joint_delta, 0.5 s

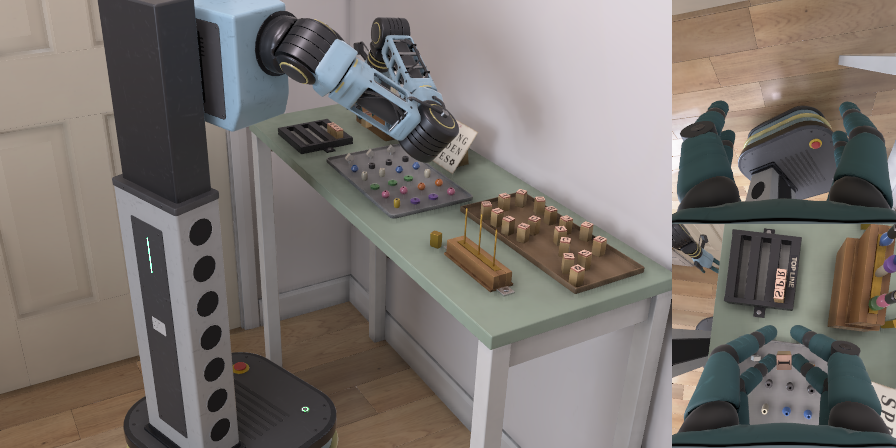R joints 39 39 -44 121 68 -89 75, 416 -61 941, 10 45 -89, 97 -23 0, 13, tips 19 -15 131, 19 14 131, -19 15 131, -19 -15 131. L joints 15 48 -102 63 -155 14 45, 145 378 464, 0 0 -100, 87 -49 0, 112, tips 19 66 131, 19 -66 131, -19 -66 131, -19 66 131. Torso joints 695. Base. Camera -977 -1303 1626, 64 61 -47, 69 -73 -1

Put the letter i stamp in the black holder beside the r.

R593227360282332528626499t500500500i500500500m500494498r500506498 L499500501501498500501500 B500500500
